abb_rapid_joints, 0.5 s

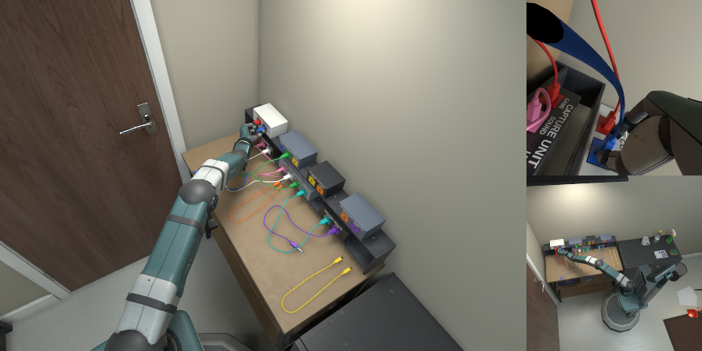R joints 45 71 54 -32 -72, 658 -642 162, 15 -96 -23, 97 10 21, 2, tips 16 36 124, 18 60 126, 7 45 62. Torso joints 619. Base. Camera -153 -144 977, 55 -35 -76, -51 -86 3
MoveAbsJ [45.3,71.4,53.6,-31.5,-72.0], vmax, fine, tool0;
g_MoveTo 1.9;
Set_thumb [15.7,35.8,123.5];
Set_index [17.7,60.1,126.2];
Set_middle [6.7,45.4,62.3];
Set_torso [619.1];
Set_base [0.0,0.0,0.0];

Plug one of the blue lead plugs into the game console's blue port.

MoveAbsJ [45.0,70.8,55.1,-32.5,-71.9], vmax, fine, tool0;
g_MoveTo 11.9;
Set_thumb [14.8,28.6,124.5];
Set_index [14.5,66.6,125.5];
Set_middle [6.7,44.4,66.2];
